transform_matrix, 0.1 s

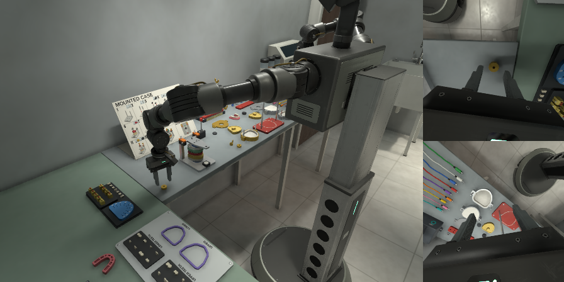R 435 -367 251, 0 0 -100, -85 53 0, 81. L 371 628 48, 0 -1 -100, 9 100 -1, 45. Base. Camera -459 1040 755, 67 -55 -50, -63 -78 0
right matrix: -0.534 -0.846 0.002 0.435 -0.846 0.534 0.001 -0.367 -0.002 -0.002 -1.000 0.251; gripper: 0.081
left matrix: -0.996 0.091 -0.004 0.371 0.091 0.996 -0.006 0.628 0.003 -0.006 -1.000 0.048; gripper: 0.045
base: 0.000 0.000 0.000

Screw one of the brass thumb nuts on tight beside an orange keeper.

right matrix: -0.534 -0.846 0.002 0.435 -0.846 0.534 0.001 -0.368 -0.002 -0.001 -1.000 0.251
left matrix: -0.996 0.091 0.003 0.370 0.091 0.996 0.000 0.628 -0.003 0.000 -1.000 0.041
